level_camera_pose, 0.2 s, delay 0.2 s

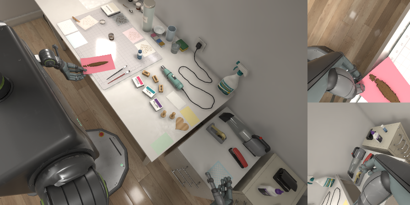R 393 792 15, 4 20 98, 89 43 -13, 114, tips 18 -13 147, 25 124 148, 5 125 149, -15 125 145, -33 123 122. L -358 974 675, 84 47 28, 47 -88 5, 0, tips 18 -46 148, 25 -64 150, 5 -64 149, -15 -65 145, -33 -65 130. Camera 1752, 11 90 43, 99 -12 0
R598698254504520598589543487114t500500500i500500500m500500500r500500500l500500500 L410743419584547528547412505000t500500500i500500500m500500500r500500500l500500500

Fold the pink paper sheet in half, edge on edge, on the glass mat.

L411742419580553527554416502000t500494500i500507499m500504500r500508500l501506500
